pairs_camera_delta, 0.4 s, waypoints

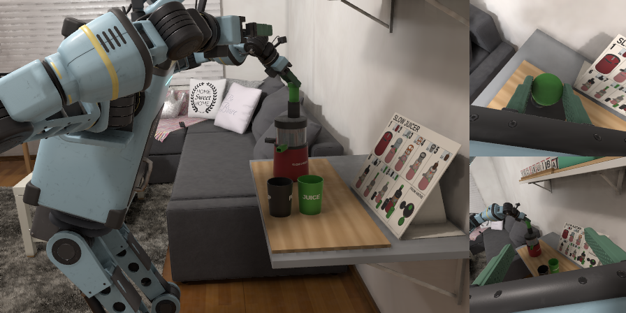R 11 -245 918, 52 -21 83, 85 4 -52, 110. L 213 -269 1672, 67 58 46, 39 26 -88, 46. Base. Camera 1356, -4 -95 -30

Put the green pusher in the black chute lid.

R: position x=+0 y=+0 z=+0 | L: position x=+1 y=+16 z=+5 rotation rx=-0.1 ry=+0.0 rz=+0.0 grip=-10 | base forward=+0 left=+0 turn_left=+0.0
